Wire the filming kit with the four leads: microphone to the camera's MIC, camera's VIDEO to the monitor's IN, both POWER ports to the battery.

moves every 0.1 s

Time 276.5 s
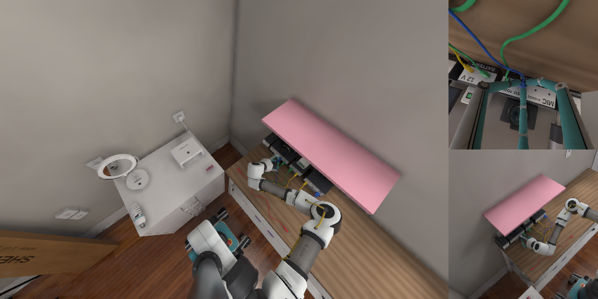C562 R590741356567559545455485588014t500487700i511507699m489507700e595660261

R492489497500497500500
R486479493500493501500
R478476489500487502500
R472480486499482503500e518479480
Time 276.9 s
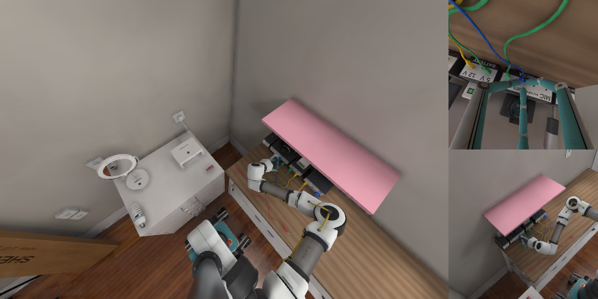C562 R586737355564560549449485585014t500487700i511507699m489507700e598657259

R469487486499478503500
R467492487499477504500
R467496487499476504500
R467498487499476504500
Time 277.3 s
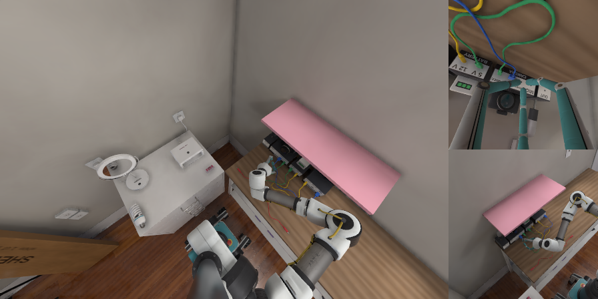C562 R577734352550562560433483573013t500487700i511507699m489507700e604652251

R467498487499476504500e516492475
R466498488499476504500
R466498488499476504500
R466500488498476504500
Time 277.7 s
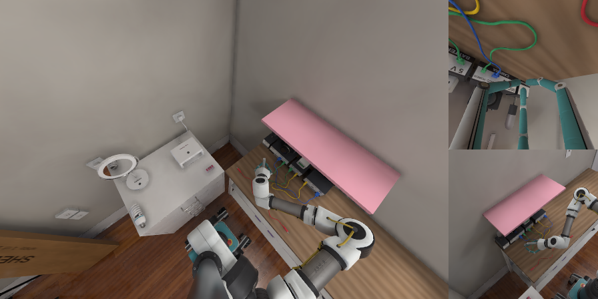C562 R565734349530564570417481553013t500487700i511507699m489507700e609650244

R466500489499476504500
R466500489499476504500e510496481
R466500489499476504500
R466501489499476504500
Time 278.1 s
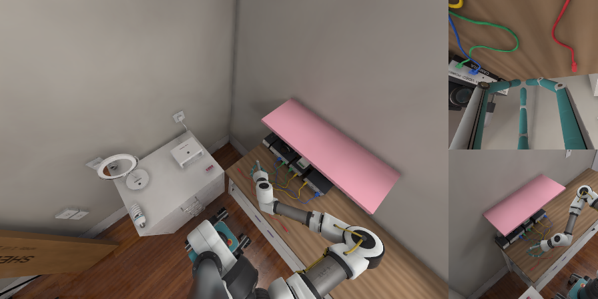C562 R553734345508566575407477529013t500487700i511507699m489507700e612649238

R466502489499476504500
R466503490499476504500
R466504490499476504500
R467506491499477504500
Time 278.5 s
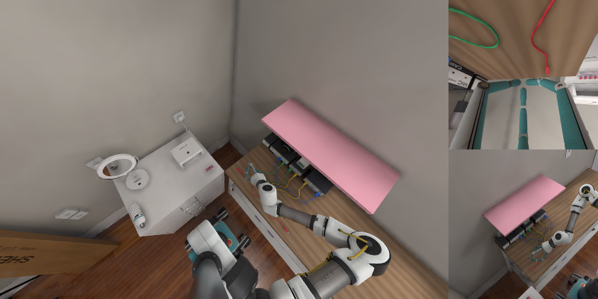C562 R539735341482567572404473501013t500487700i511507699m489507700e613648235

R469507492499479503500
R473507493499482503500
R479506495499486502500
R484505496499489502500
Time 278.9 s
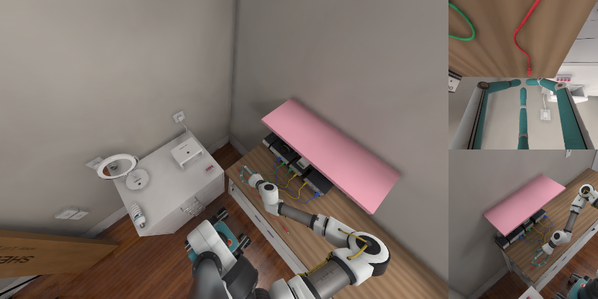C562 R529737338465567566406470481013t500487700i511507699m489507700e613649235

R490504497
hold
hold
hold
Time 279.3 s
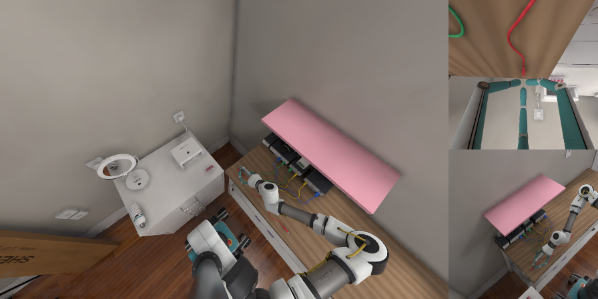C562 R526738337461567563408469476013t500487700i511507699m489507700e613649236

hold
R497504503
R496509506
R494514508
R495517508
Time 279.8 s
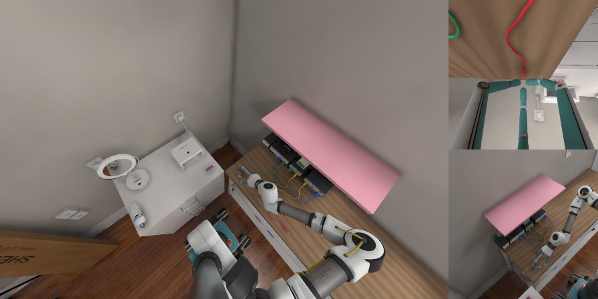C562 R526740338461567563408469476013t500487700i511507699m489507700e612651237

R496516505
R496515503
R498512502
R498511501
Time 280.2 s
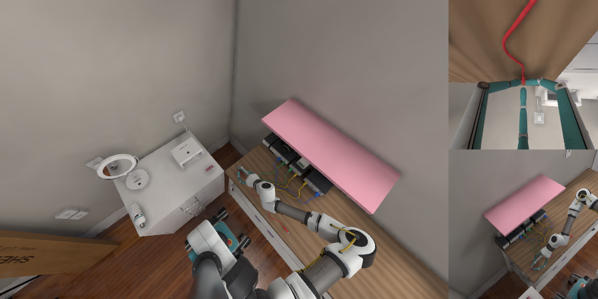C562 R525746340461567563408469476013t500487700i511507699m489507700e612657239

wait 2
R499501500
Rt500499500i502499501
Ri503499501
Rt500498500i504498502
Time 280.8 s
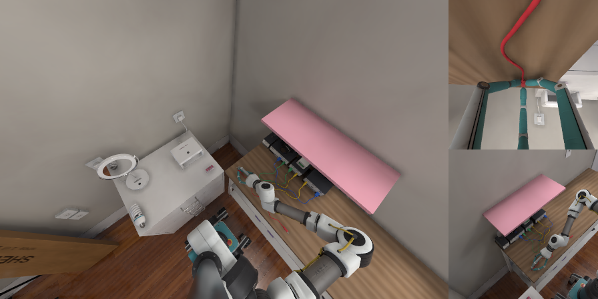C562 R525748340461567564408469476013t500487699i510507699m489507700e612659239

Rt500515495i487490494
Rt500516495
Rt500513496i489491495
Rt500509497i492487495
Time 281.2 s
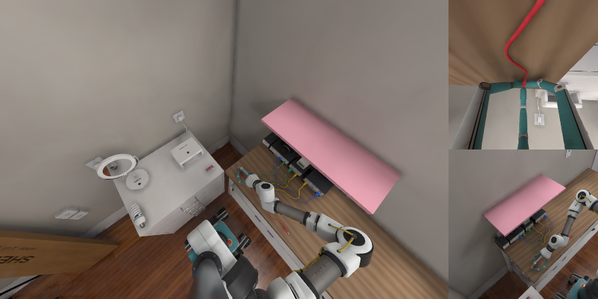C562 R525748340461567563408469476009t500492698i507509699m489507700e612659239

Rt500508497i494486495
Ri494486496
Ri494487496
hold
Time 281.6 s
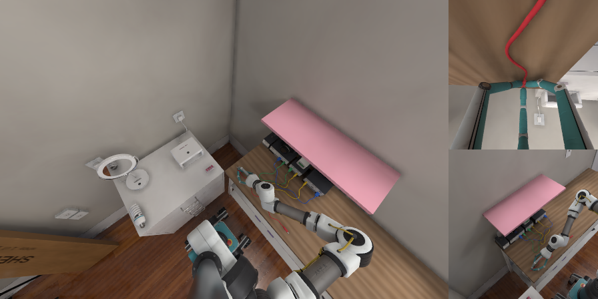C562 R525748340461567563408469476009t500492698i507508699m489507700e612659239

hold
hold
R499496500
R500491500500501499500
R504482503500505499500
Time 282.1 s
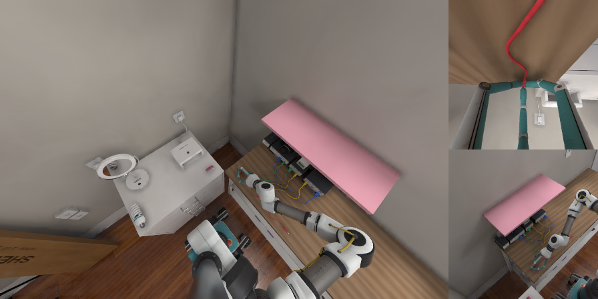C562 R525746340462567564408469477009t500492698i508508699m489507700e612658238

R508475506500510500500e500481499
R513475510500517500500
R518479514500522500500
R520487515500524500500
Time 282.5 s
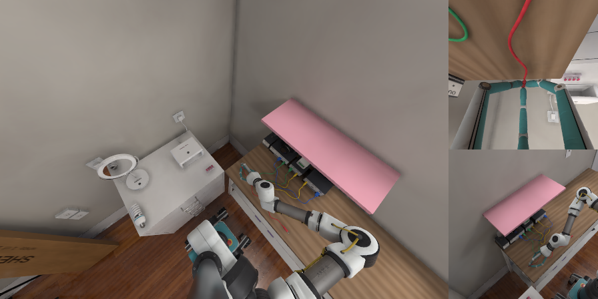C562 R530740344471567569405469490009t500492698i508508699m489507700e611653239

R521491516500526500500
R520494516500526500500
R519496515500526499500
R519497516500526499500e489507519
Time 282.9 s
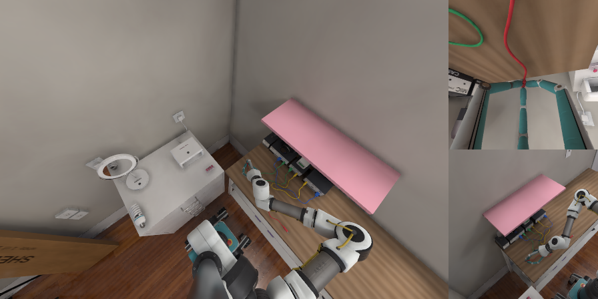C562 R539738350494567574407469521009t500492698i508508699m489507700e609655243

R520497516500526499500e487506521
R520497516500526499500e485506523
R519498516500526500500e483507524
R519500517500526500500e482508525
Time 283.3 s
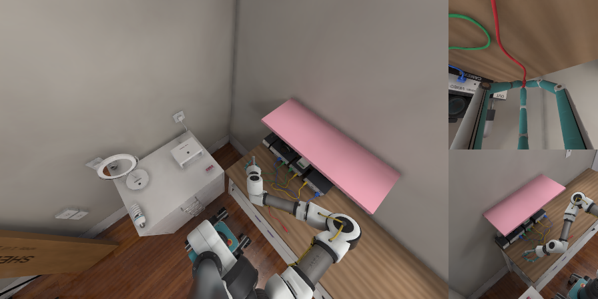C562 R547737355516567572417469547009t500492698i508508699m489507700e605657250

R519500517500526500500e480509525
R520500517500526499500e478510526
R520500518500526499500e478510525
R520501518500526499500e476511526
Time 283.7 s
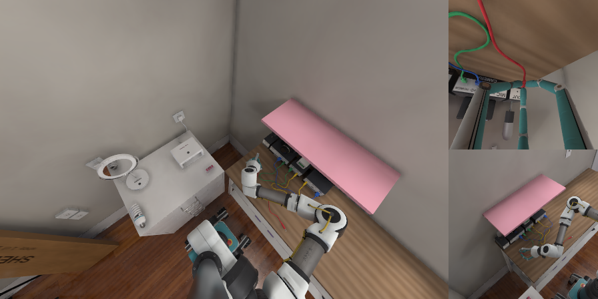C562 R556738360536567565434469568009t500492698i508508699m489507700e598660258

R521502519500526499500e475512525
R522503521500526499500e473512525
R523505522500526500500e472513524
R525506523501523500500e474513521
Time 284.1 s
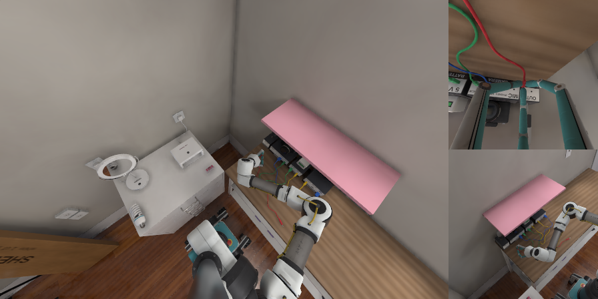C562 R563739365551567554453470583009t500492698i508508699m489507700e590664266

R525506522501520500500
R523506519500514499500
R519505516500508499500
R512503511
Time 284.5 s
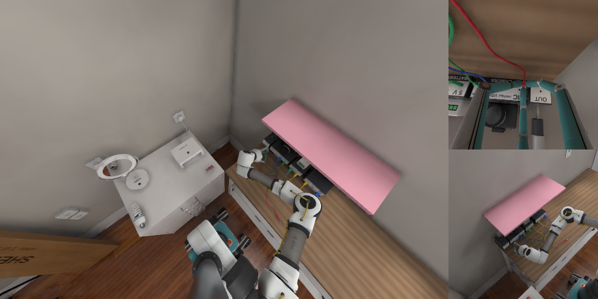C562 R573741371561567543469470590009t500492698i508508699m489507700e583667271

hold
hold
hold
hold
R502498497500496501500
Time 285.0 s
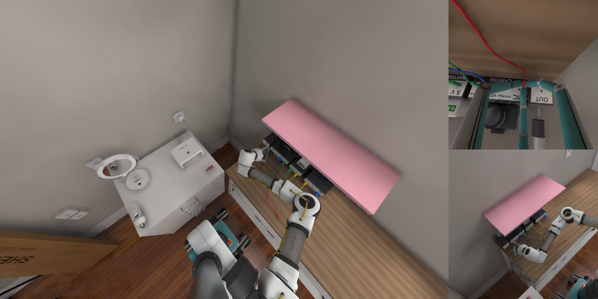C562 R574742372561567543470470590009t500492698i508508699m489507700e583668271

R506497495500492501500
R510496494500490501500
R511497494500489501500
R509497497500491501500
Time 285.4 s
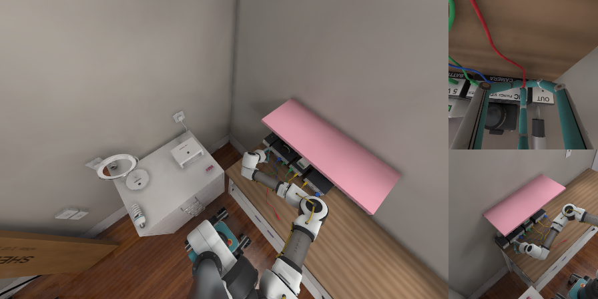C562 R576741371556567548462469587009t500492698i508508699m489507700e589666266

R507498499
R504498501500497500500
hold
hold
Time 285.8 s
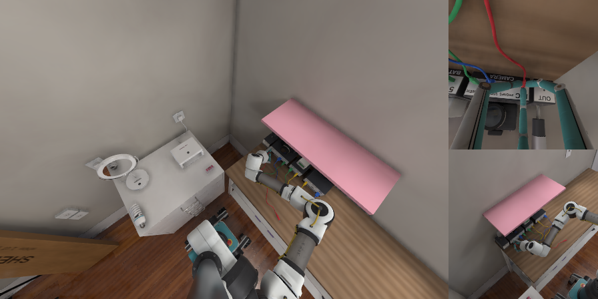C562 R578741371553568551457469585009t500492698i508508699m489507700e592665264

R499499500
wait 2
R498500501500503500500e495499504
R498500502500505500500
R499499503500505500500
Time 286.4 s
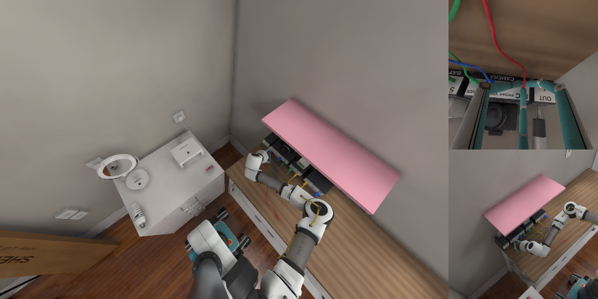C562 R578741371554568550459469586009t500492698i508508699m489507700e591665265

R501499503
R502499503
R502499503
hold
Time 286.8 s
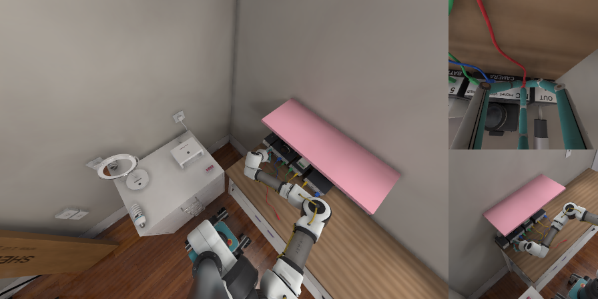C562 R579741372555568549462469587009t500492698i508508699m489507700e590665266

hold
hold
R502498501502502501500
R503498502503503502500
hold
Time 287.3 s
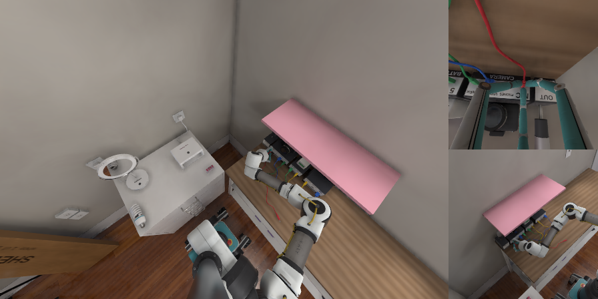C562 R579741373555568549463467587009t500492698i508507699m489507700e590666266

hold
hold
R501498501
hold
hold
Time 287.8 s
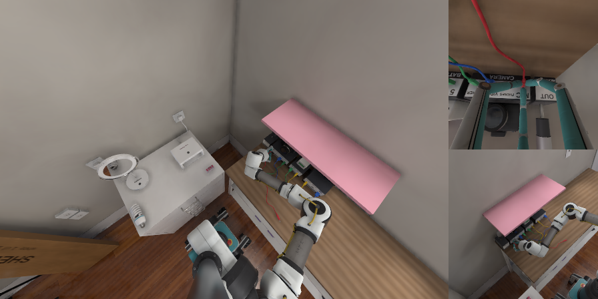C562 R580741373555568549464466587009t500492698i509506699m489507700e590666266

R496498497
R491497493
R486492489
R484486488
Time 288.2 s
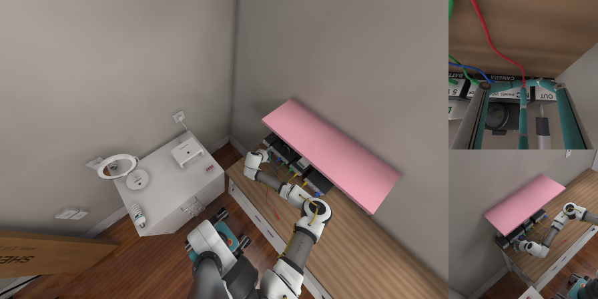C562 R578740371555568549464466587009t500492698i509506699m489507700e590666265

R488479491e502488500
R494476496e502485500
R501474501
R506475506
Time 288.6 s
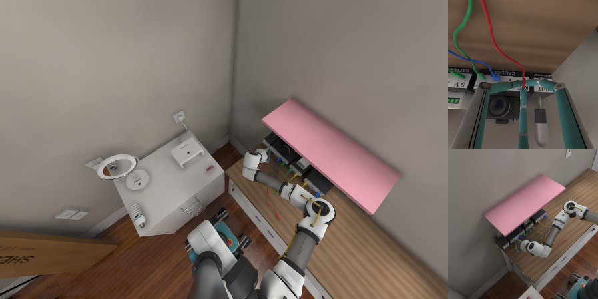C562 R575733369555567549464466587009t500492698i509506699m489507700e591662265

R512481511
R517488515
R520494517
R520498517
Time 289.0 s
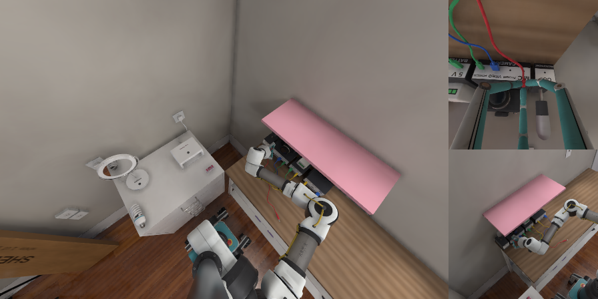C562 R580729373555568549465466587009t500492698i509506699m489507700e592659265

R518501516e497501503
R514501513
R509501509
hold
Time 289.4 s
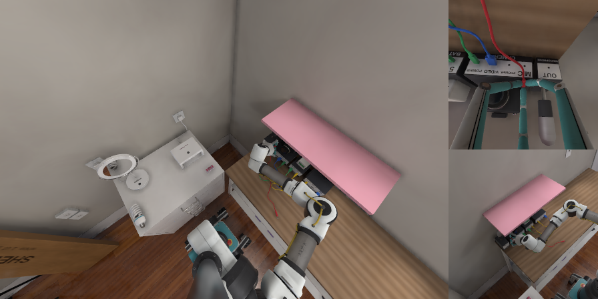C562 R586729378555568549465466587009t500492698i509506699m489507700e591659265

hold
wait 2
R500500500
R500502501
hold
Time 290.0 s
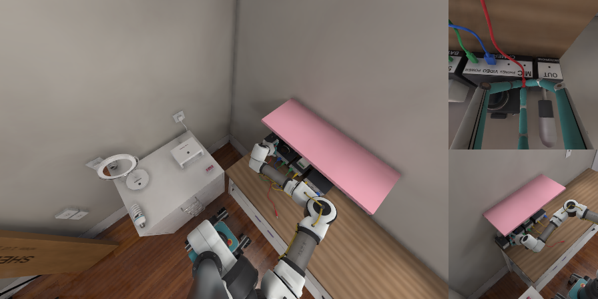C562 R586730378555568549464466587009t500492698i509506699m489507700e591660265

hold
R499500500
hold
hold
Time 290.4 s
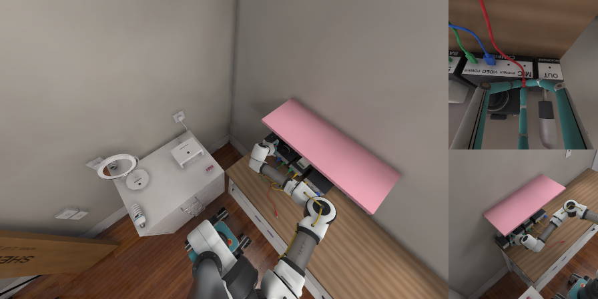C562 R587730378555568549464466587009t500492698i509506699m489507700e591660265

hold
Rt500494500i503501500m502499500
Rt500492500i504502500
Rt500492499i506503500
Rt500495500
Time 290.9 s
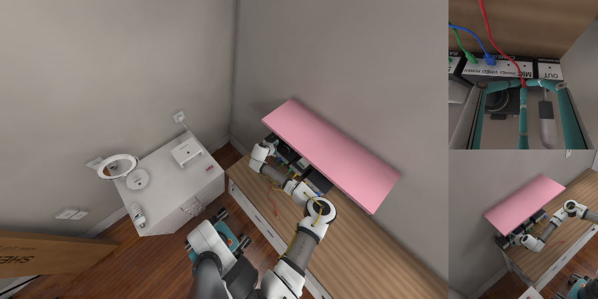C562 R587730378555568549464466587014t500486697i512508698m491506700e591660265

Rt500497501i504502501
Rt500501502i503500502
Rt500505502i501499502
Rt500505502i499497502
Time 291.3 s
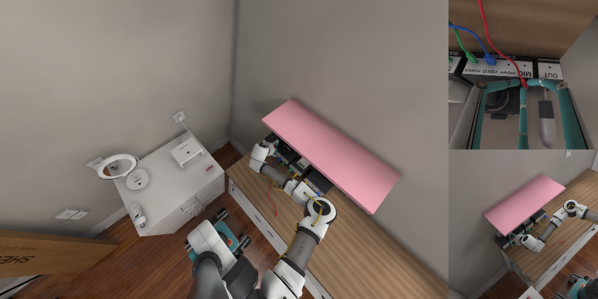C562 R587730378555567549464466587015t500485698i513509699m491506700e591660266

Rt500506501i497495502
Rt500501499i498494501
Rt500499497i499494499
Rt500495498i501495497
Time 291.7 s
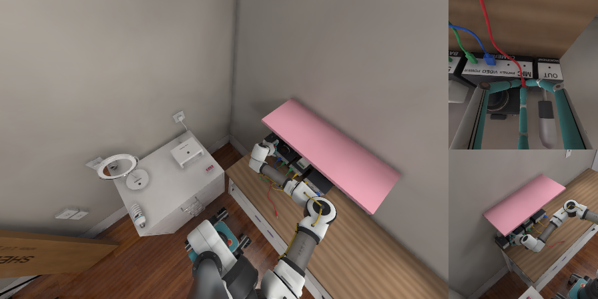C562 R587730378555568549464466587011t500488699i509507701m491506700e591660266

Rt500495498i506497498
Rt500497498i508499498
Rt500500499i508502499
Rt500503501i507504500
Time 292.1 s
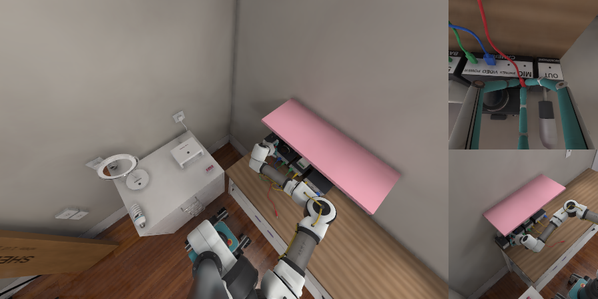C562 R587730378555568549464466587014t500484696i512505697m491506700e591660265

Ri506506503
Ri500504503
R499499501498501502500t500501501i494501502
R501498502493501507500i493498502
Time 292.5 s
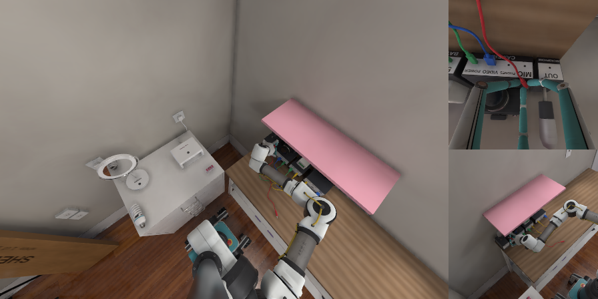C562 R587730378555568549465466587014t500487698i512510699m491506700e591660266

R502497503491500511500i494496501
Ri498495500
R500498501496500506500i502494499
Ri507495498
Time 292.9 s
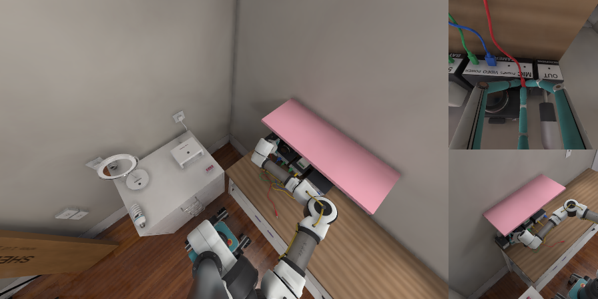C562 R587730379548577543468470590010t500487698i509507700m491506700e590659266

Ri510497498
Ri509498498
Ri508500500
Rt500501499i506503502
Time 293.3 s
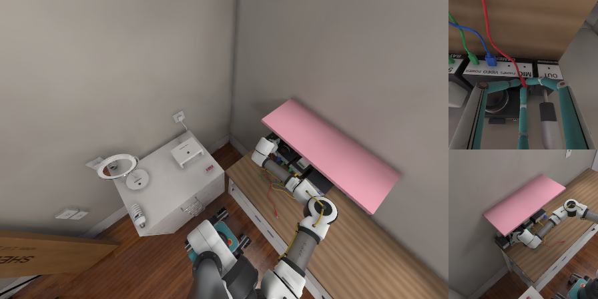C562 R587730379547577542469470590013t500487699i514505697m491506700e590658266

Ri501504503
Ri495504502
Ri491503502
Rt500499501i491501502
